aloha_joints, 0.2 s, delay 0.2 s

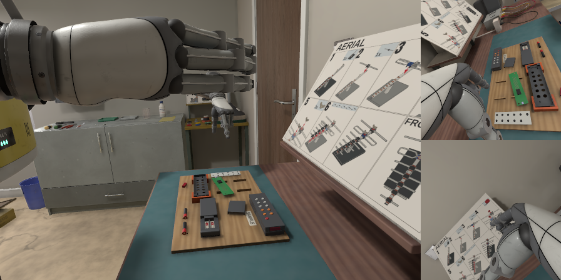R joints 6 46 38 138 -121 67 -84, 504 -325 425, 67 73 -14, 74 -68 1, 104, tips 9 -10 133, 25 112 135, 7 113 135, -11 113 131. L joints 75 62 -89 58 -37 67 104, 694 309 184, -12 -3 -99, -28 96 0, 71, tips 9 9 133, 17 -110 135, 6 -47 81, -10 -43 71. Torso joints 846. Base. Camera 448 -627 410, 21 95 -25, 97 -23 -6
[1.317, 1.085, -1.551, 1.009, -0.645, 1.173, 1.808, 0.69, 0.009, 0.009, 0.133, 0.017, -0.110, 0.135, 0.006, -0.047, 0.081, -0.010, -0.043, 0.071, 0.108, 0.803, 0.668, 2.408, -2.114, 1.177, -1.468, 1.00, 0.009, -0.010, 0.133, 0.025, 0.112, 0.135, 0.007, 0.113, 0.135, -0.011, 0.113, 0.131, 0.846, 0.000, 0.000, 0.000]

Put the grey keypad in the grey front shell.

[1.286, 0.994, -1.554, 0.902, -0.642, 1.271, 1.637, 0.46, 0.012, -0.008, 0.134, 0.016, -0.094, 0.135, 0.006, -0.047, 0.080, -0.010, -0.043, 0.072, 0.108, 0.804, 0.668, 2.408, -2.114, 1.177, -1.468, 1.00, 0.009, -0.010, 0.133, 0.025, 0.112, 0.135, 0.007, 0.113, 0.135, -0.011, 0.113, 0.131, 0.846, 0.000, 0.000, 0.000]
